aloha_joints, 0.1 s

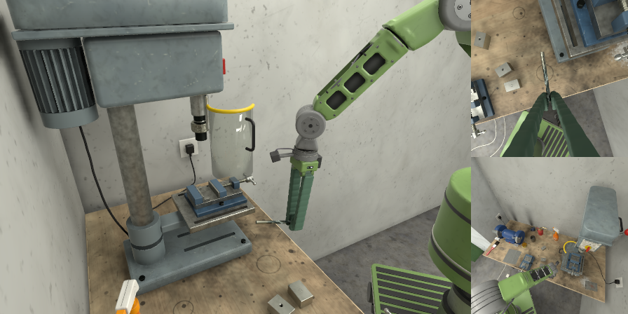R joints 80 40 99 3 37 -28, 180 -590 138, 4 -6 -100, -81 -58 0, 5. Torso joints 146. Camera 919 -515 712, -85 -30 -44, -32 95 -2
[1.403, 0.705, 1.730, 0.053, 0.641, -0.492, 0.03, 0.146]

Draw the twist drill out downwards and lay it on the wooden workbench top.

[1.365, 0.782, 1.656, 0.037, 0.732, -0.562, 0.02, 0.146]
